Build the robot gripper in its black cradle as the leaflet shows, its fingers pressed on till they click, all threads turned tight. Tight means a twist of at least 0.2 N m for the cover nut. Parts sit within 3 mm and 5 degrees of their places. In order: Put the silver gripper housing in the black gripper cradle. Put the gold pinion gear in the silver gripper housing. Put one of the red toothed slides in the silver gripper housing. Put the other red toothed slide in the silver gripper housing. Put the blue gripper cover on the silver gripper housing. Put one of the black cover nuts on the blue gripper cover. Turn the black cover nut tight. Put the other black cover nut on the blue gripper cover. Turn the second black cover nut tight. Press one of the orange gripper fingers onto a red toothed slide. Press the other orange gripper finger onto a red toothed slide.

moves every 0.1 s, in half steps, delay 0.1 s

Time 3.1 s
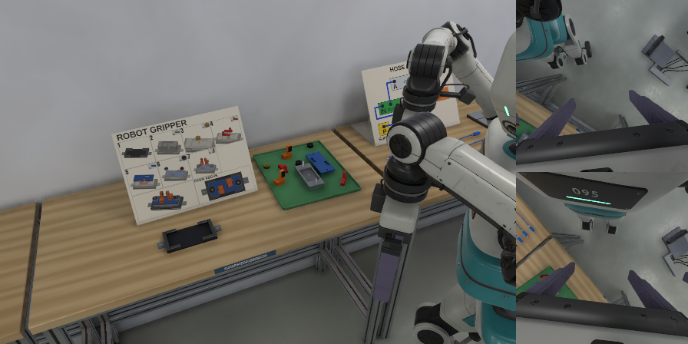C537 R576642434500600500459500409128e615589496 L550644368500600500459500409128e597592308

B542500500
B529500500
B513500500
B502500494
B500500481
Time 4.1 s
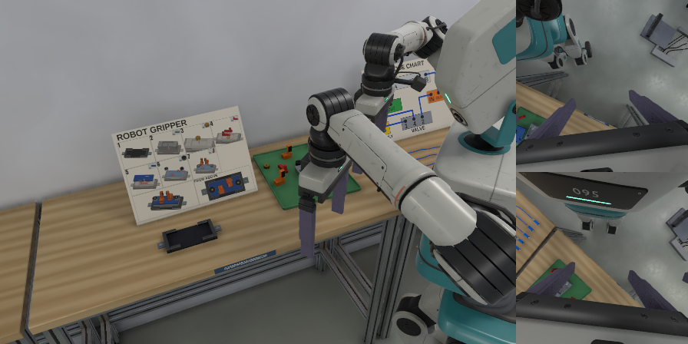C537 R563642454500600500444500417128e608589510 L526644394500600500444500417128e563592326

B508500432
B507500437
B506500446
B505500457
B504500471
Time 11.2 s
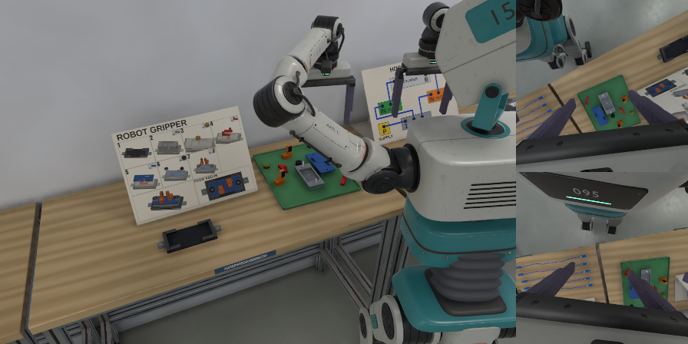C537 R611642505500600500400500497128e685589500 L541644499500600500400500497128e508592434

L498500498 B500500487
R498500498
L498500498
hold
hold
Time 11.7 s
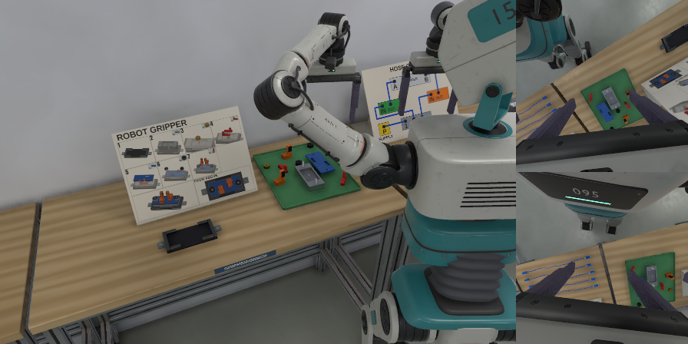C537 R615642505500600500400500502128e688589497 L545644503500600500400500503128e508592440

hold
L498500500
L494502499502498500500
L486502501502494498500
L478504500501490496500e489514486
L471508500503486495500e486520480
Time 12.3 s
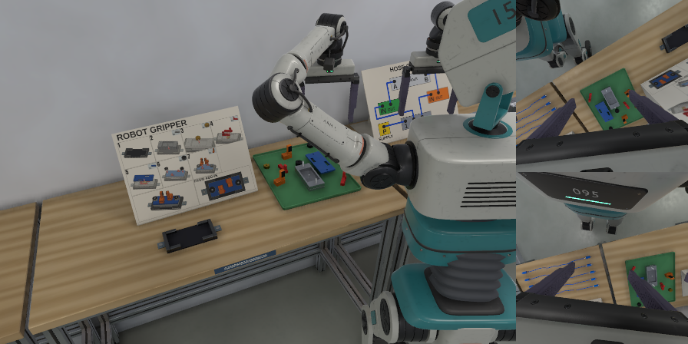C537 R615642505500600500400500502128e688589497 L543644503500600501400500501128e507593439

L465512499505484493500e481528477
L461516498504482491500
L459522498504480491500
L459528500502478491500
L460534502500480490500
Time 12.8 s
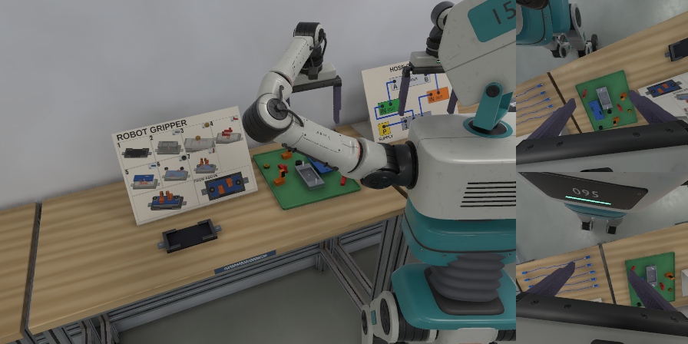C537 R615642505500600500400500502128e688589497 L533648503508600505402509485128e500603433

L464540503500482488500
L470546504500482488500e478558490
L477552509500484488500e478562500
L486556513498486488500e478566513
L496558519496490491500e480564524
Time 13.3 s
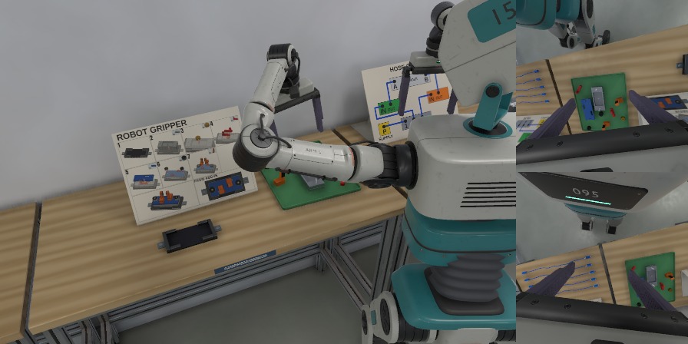C537 R615642505500600500400500502128e688589497 L524660505520598508408521467128e493620431

L505558524494494493500e482562534
L511554526493496495500e486554544
L518550529494500499500e490548549
L525548532494502501500e492542553
L527542533495502503500e497532556
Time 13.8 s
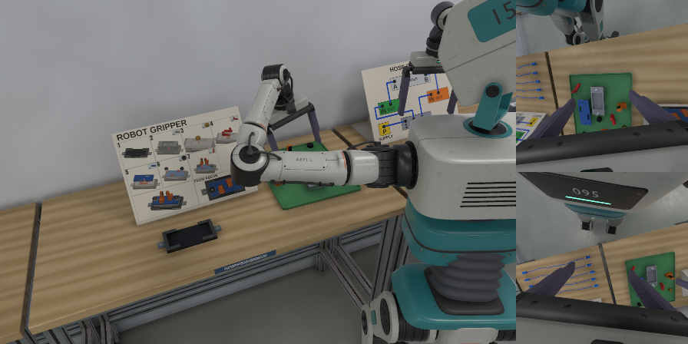C537 R615642505500600500400500502128e688589497 L527677512526597503411525461128e489638444

L527534533495504507500e501526555
L525528532498506511500e503518556
Re500496500 L522524530498506513500e506504552
Re500500498 L520518529499506515500e508494547
L519512531501506516500e512492549
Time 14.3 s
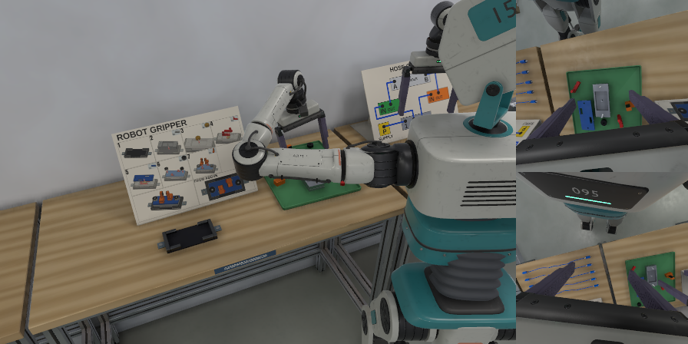C537 R615642505500600500400500502128e688588497 L533685520519598499408518464128e490642456

Re500500498 L513510526501504514500e510488541
L508508521501502514500e508488529
L506502517502502512500e510486527
L503500514502502510500e509488523
L500500512502502510500e505492515
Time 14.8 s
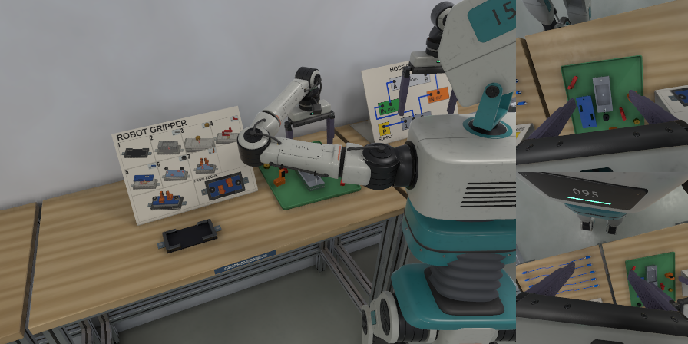C537 R615642505500600500400500502128e688588496 L536687527505600499406505467128e492639467

L500500508e504494511
L501500504500502502500e503492505
Le500498500
hold
hold
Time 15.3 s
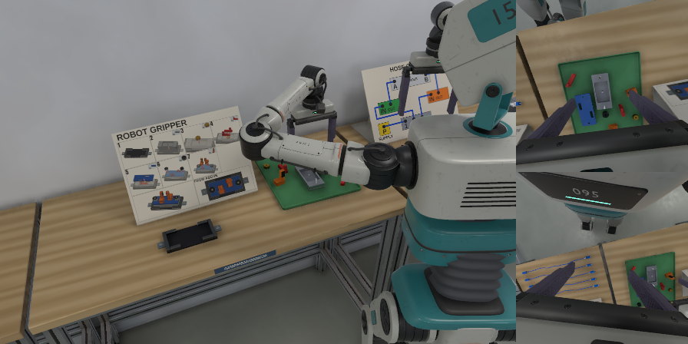C537 R615642505500600500400500502128e688588496 L537687529500600500405500469128e493637470

hold
R522500496 L500524500500500500460
R544502493 L500552500500500500460
R558502492 L502572500500500502460
R564500491 L502580500
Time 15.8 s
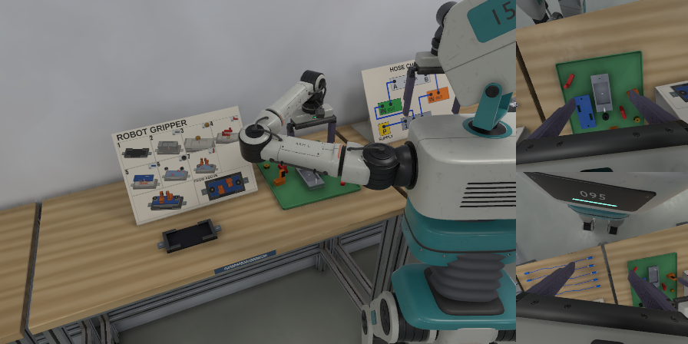C537 R620642504500600500400500502128e693589496 L536693529500600500405500469128e493639469

R560500492 L500572500
R549500492 L498556500500498498460
R527500494 L500530500500500498476
L500508500502500500500
hold
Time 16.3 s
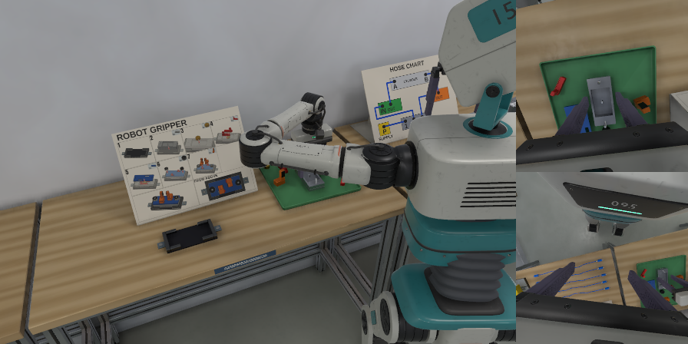C537 R634642502500600500400499502128e707591495 L537709529500600499405500469065e493642468

hold
L500500500
hold
hold
L500514502
L502528502
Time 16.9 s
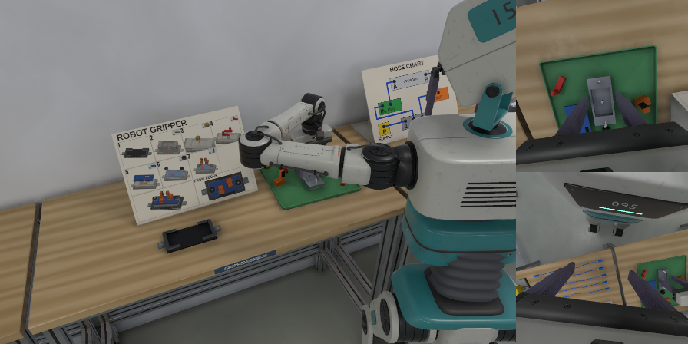C537 R633642502500600500400500502128e707591495 L537709529500600500405500468065e493642468

L502528502
L500522500
L500516500
L500510500
hold
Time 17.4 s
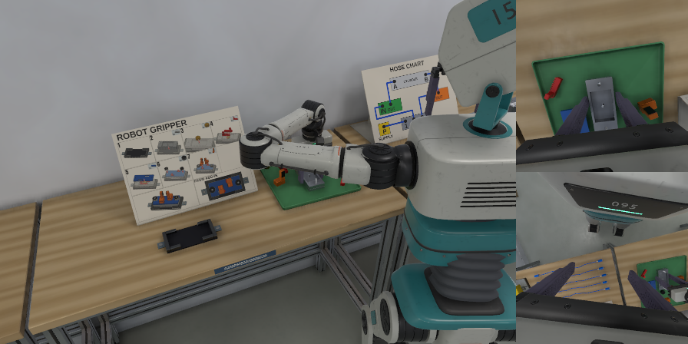C537 R633642502500600500400500502128e707591495 L537716529500600500405500468065e493644468

hold
L500498500500500500483
hold
L500500500
hold
hold
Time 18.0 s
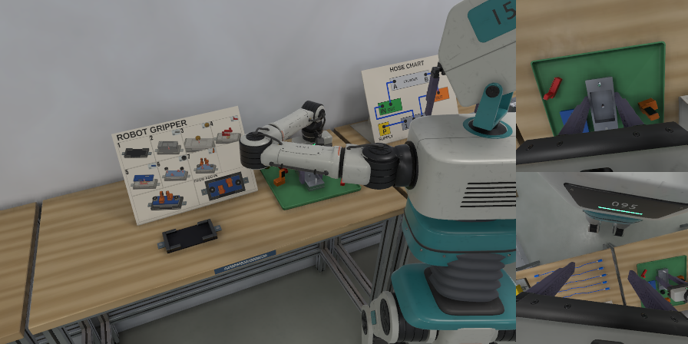C537 R633642502500600500400500502128e707591495 L537716529500600500405500468058e493644468

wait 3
L500476500
L497446496
R502500500 L485418485500492500500
L468408466500482500500
L443434442500468500500
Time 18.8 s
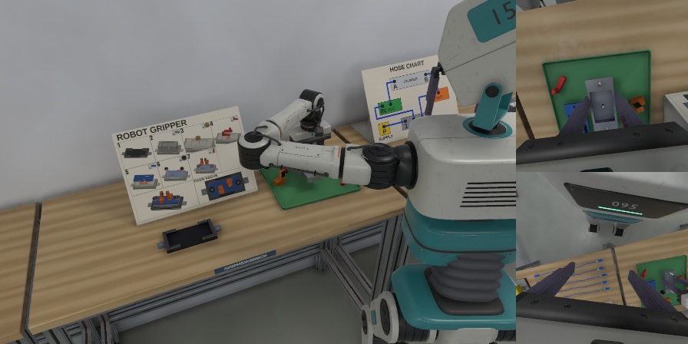C537 R634642503500600500400500502128e707591495 L534703527500600500407500464058e492642466

L421470424502458500500
L406490421502452500500
Re502500500 L399496427502450500500e501518385
L397498433502450500500
L395500436502450500500
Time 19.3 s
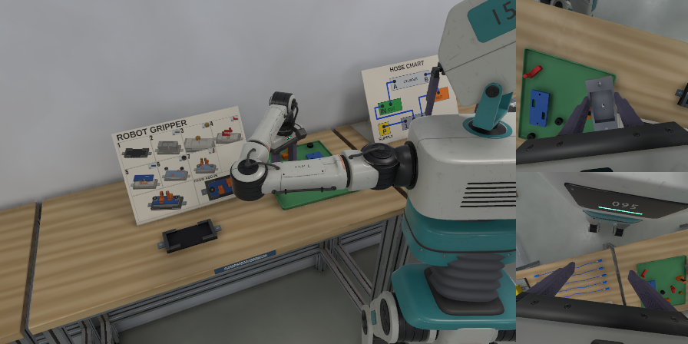C537 R634642502500600500400500502128e707591495 L510697507501600502430502428058e489644437

L393500436502448500500
L391498438502448502500e521516432
L390496441502448502500
L392498440502450502500
L390500439503450504500
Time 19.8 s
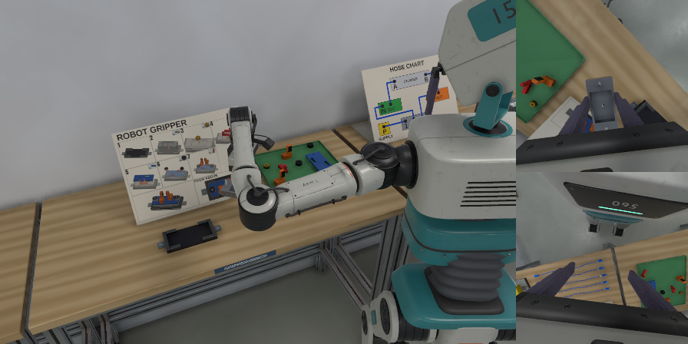C537 R634642502500600500400500502128e707590495 L480697489500600505474505404058e494648416

L388498441503448504500e511504475
L388496441503448504500e506506489
L392498442503450504500e502502498
L406506450501456504500e497496505
L423518461499466504500e496498509
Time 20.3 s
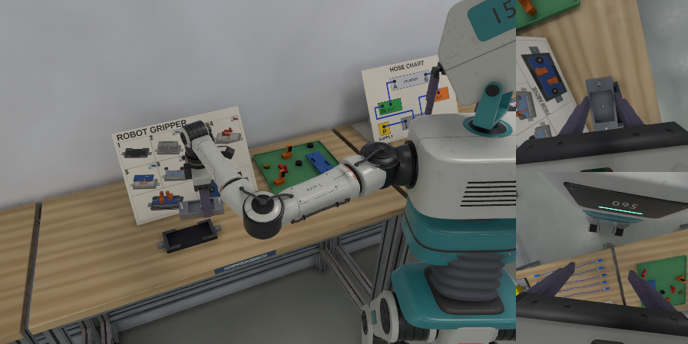C537 R633642502500600500400500502128e707590495 L450697472497600507522508403058e497648410

L452534477499480504500
L478548492500490502500
L494542499
L500528502
L500520502
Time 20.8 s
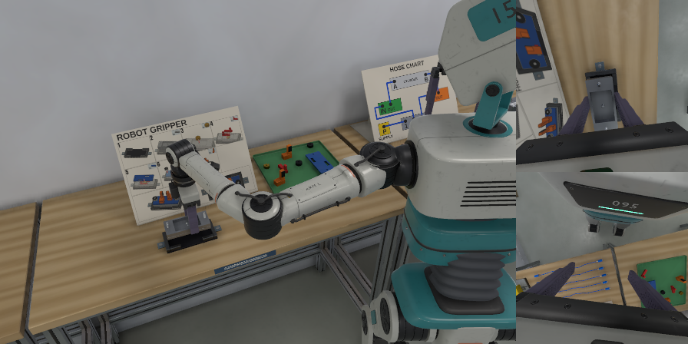C537 R633642502500600500400500502128e707590495 L441708468495600506536508407058e497649410

L500514502
L500506502
hold
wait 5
L500500498
L499502496498500502500
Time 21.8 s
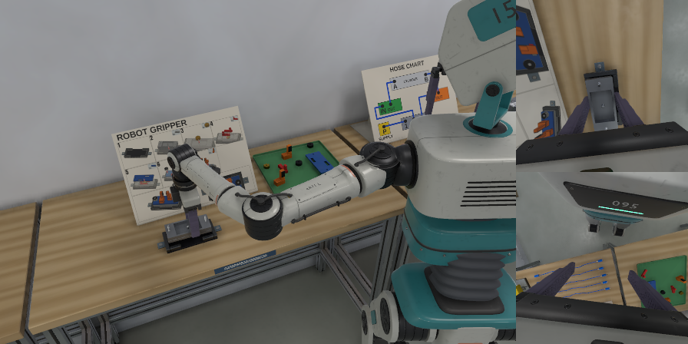C537 R634642502500600500400500502128e707590495 L441711468495600506535508407058e497649410

L501504496
L502504500
L502504500
L502502500
L504502499
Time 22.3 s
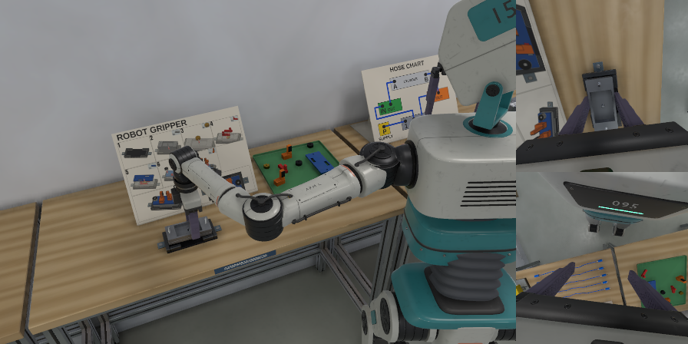C537 R634642502500600500400500502128e707590495 L441713467494600506535508407058e497649409

L502504500
L500506500500500498500
L500506500495500495500
L500506500493500493500
L498506500493500493500e489502525
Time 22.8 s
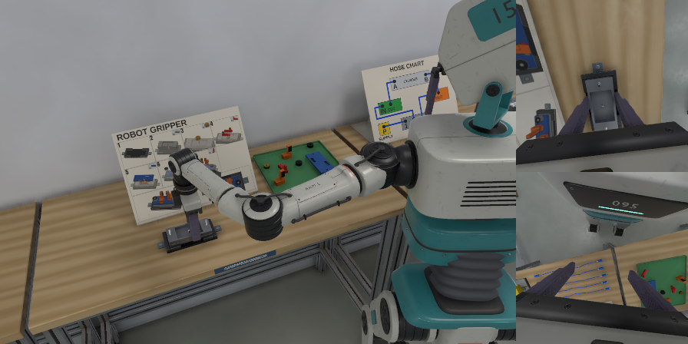C537 R634642502500600500400500502128e707590495 L441714467496600504536506407058e497649411

L498504500495500495500
hold
hold
L500500500500500500500
hold
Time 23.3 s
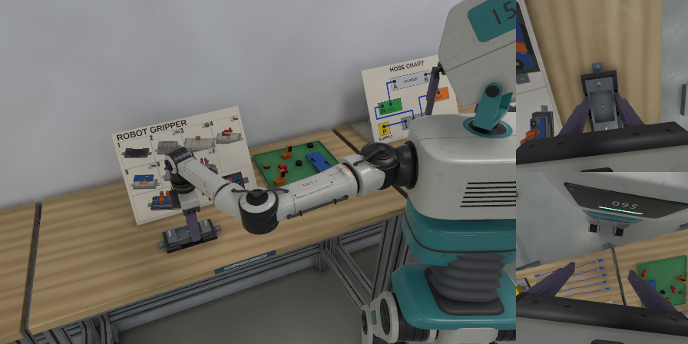C537 R634642502500600500400500502128e707590495 L441716468500600500536500407058e495649415

L500502500500500500510
hold
hold
hold
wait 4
L500478500
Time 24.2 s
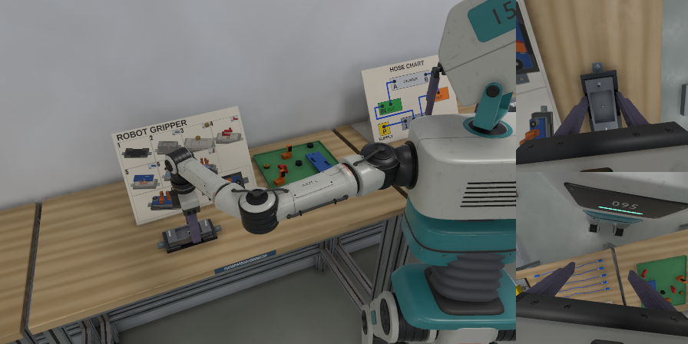C537 R634642502500600500400500502128e707591495 L441716468500600500536500407068e495649415

L504452501500500500468
L523430512
L544424526
L570450541
L592482553500498498500
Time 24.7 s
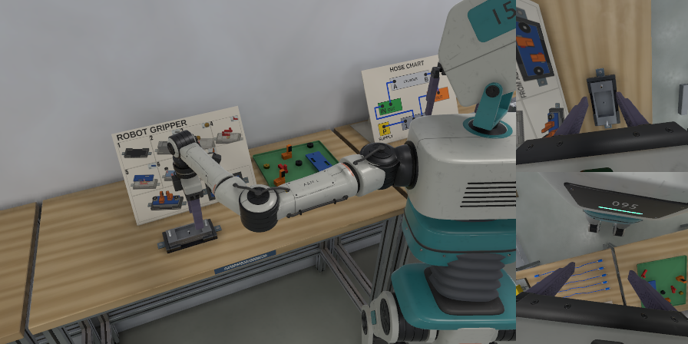C537 R634642502500600500400500502128e707590495 L446702470499600500536501407068e495646414

L604498558
L606500560500498498500
L605502562
L603502567501498496500
L600502569
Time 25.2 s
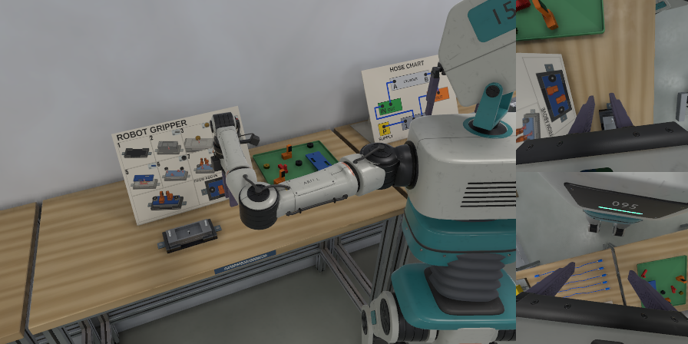C537 R634642502500600500400500502128e707590495 L473699486498600500537500407036e494645415

L595500575500498498500e481500559
L590500582500498498500e479500578
L581500588502498498500
L566502595
L550500606500498498500
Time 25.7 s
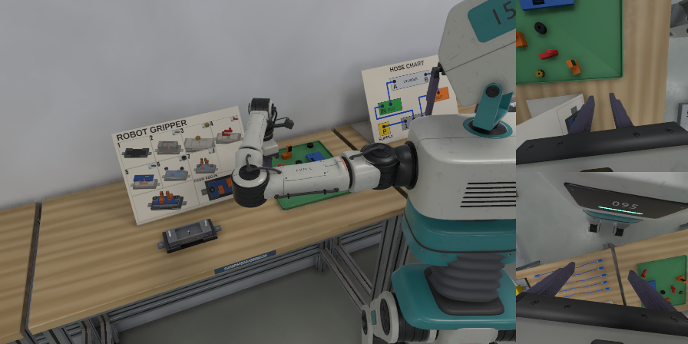C537 R634642502500600500400500502128e707591495 L499700508499600500539500408036e489643434

L521500614
L493500616502498500500
L475500615
L465506609e527492594
L467528590502498502500e529496574
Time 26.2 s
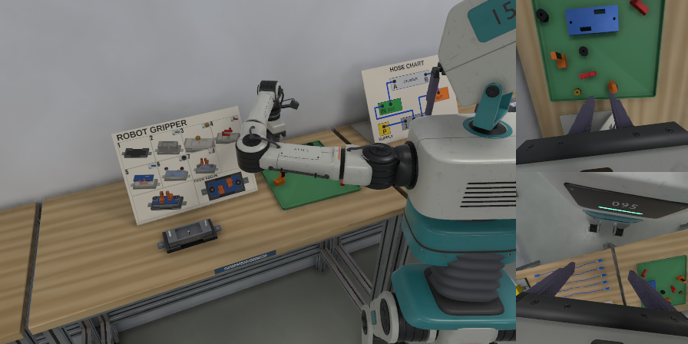C537 R634642502500600500400500502128e707591495 L503700539501600499541499409036e492642465

L474548564
L484552534
L492548510
L494530501
hold
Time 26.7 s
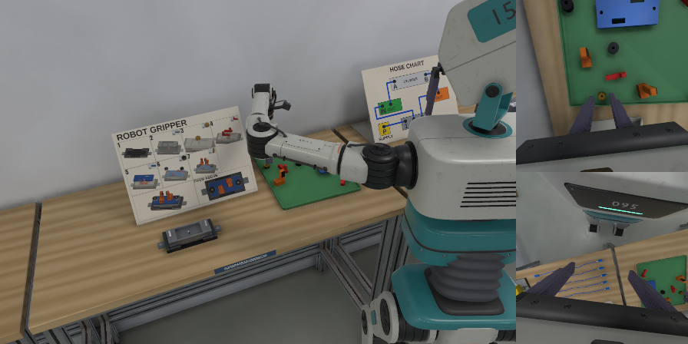C537 R634642502500600500400500502128e707591495 L498711554501600499542499409036e497643479

hold
hold
hold
L500516500
L500530500
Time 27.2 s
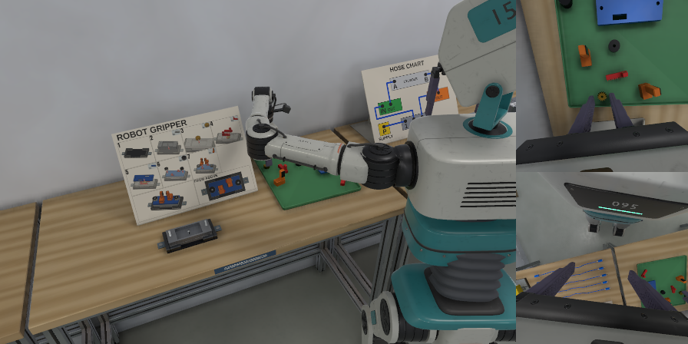C537 R634642502500600500400500502128e707591495 L498712554500600500542500409036e497644479

L500526500
L500514500
hold
hold
L500500500500500502478
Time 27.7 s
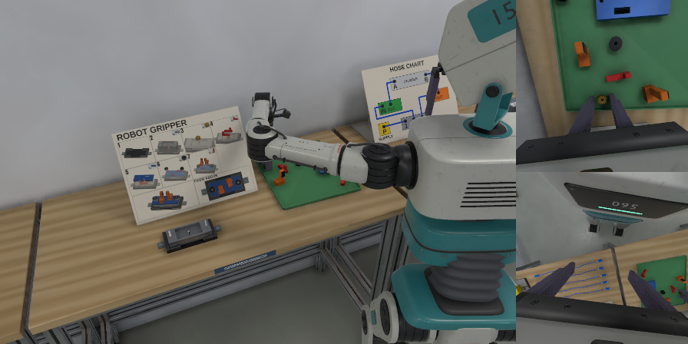C537 R634642502500600500400500502128e707591495 L498717554500600500542500409036e497645479

hold
hold
hold
hold
hold
hold
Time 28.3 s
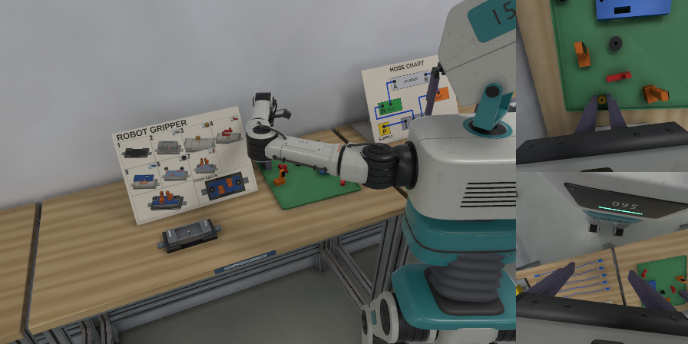C537 R634642502500600500400500502128e707591495 L498717554499600500542500409022e497645479

hold
L500476498
L503450493
L511428475500494498500
L521420451500486498500
L526444419500476500500
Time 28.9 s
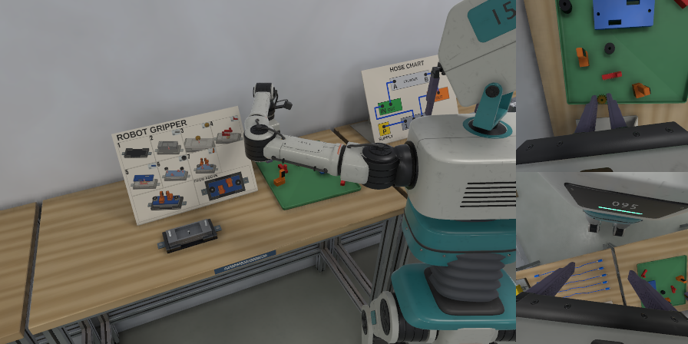C537 R634642503500600500400500502128e707591495 L500703548500600501546501411022e494642473

L524474395498470500500
L495492387498464498500
L465498389497458496500
L442502396497458496500
L427502403498458498500
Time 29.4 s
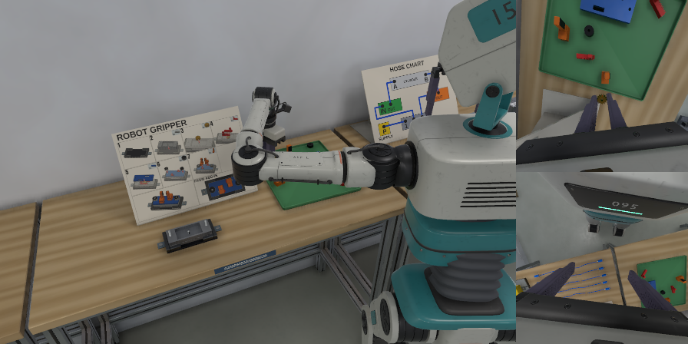C537 R634642502500600500400500502128e707591495 L497699521499600501571501430022e489642450

Re502500500 L420502408498458498500e507510413
L415502413498460500500e511514424
L410500418500462500500
L408500421498462500500
L408500421498462502500
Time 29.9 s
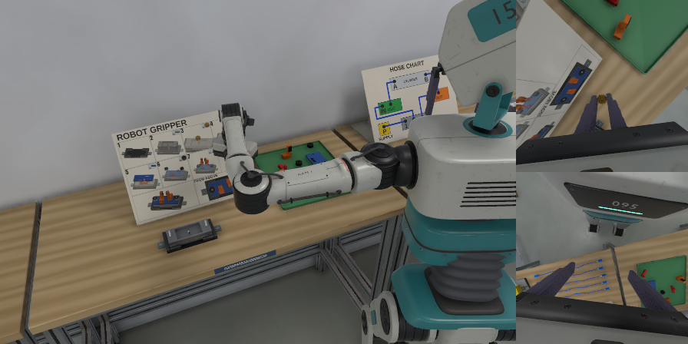C537 R634642502500600500400500502128e707590495 L474699497501600501593499463022e491644426

L409500423498462502500
L407500423500462502500e509504474
L409502423500462502500e506504480
L413502426498464502500e504504491
L419504435498468502500
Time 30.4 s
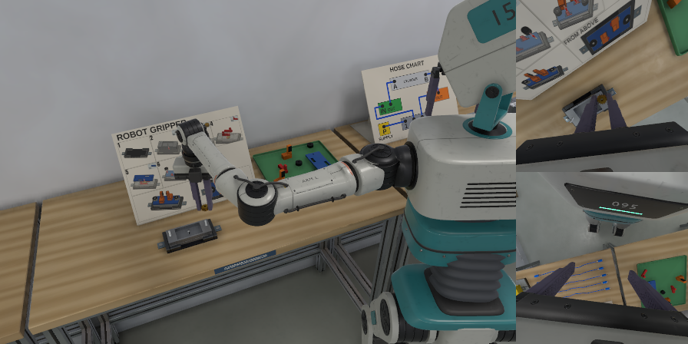C537 R634642502500600500400500502128e707591495 L448700475501600500600499499022e494645417

L444522456498478502500
L469538476498488502500
L486536491
L496528499500498500500
L500520502
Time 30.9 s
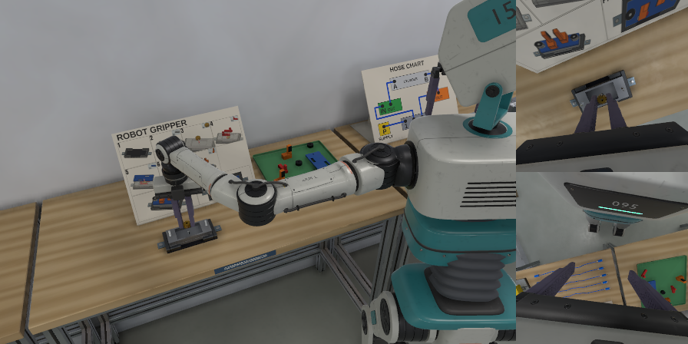C537 R634642502500600500400500502128e707591495 L437708466500600500599500514022e494645417

L500516502
hold
L500502502
hold
hold
hold
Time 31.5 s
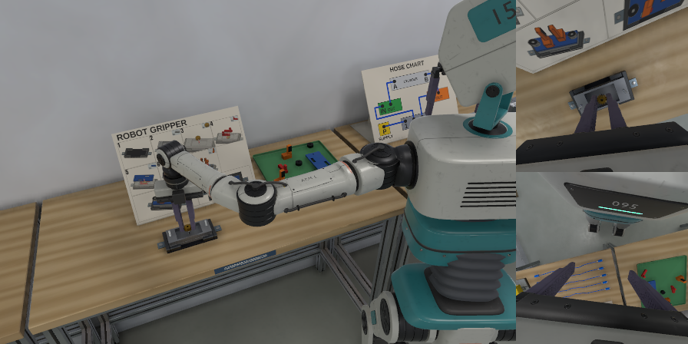C537 R634642502500600500400500502128e707591495 L437710466500600500599500514022e494645417

L500502500
L500506500
L500510500
L502510500
L502510500
L500512500
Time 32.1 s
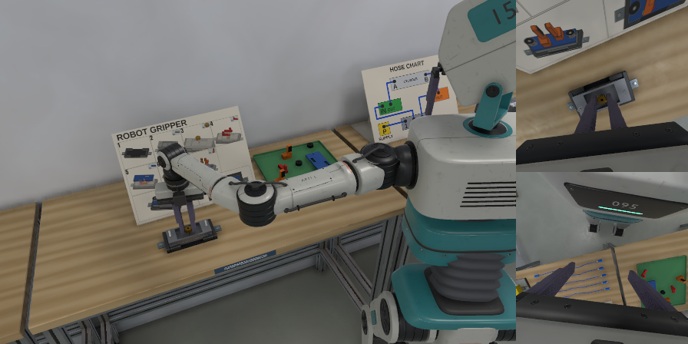C537 R634642502500600500400500502128e707591495 L437712466500600500599500514022e494645417

L500512500
L500510500
L500508500
hold
hold
L500502500500500500510
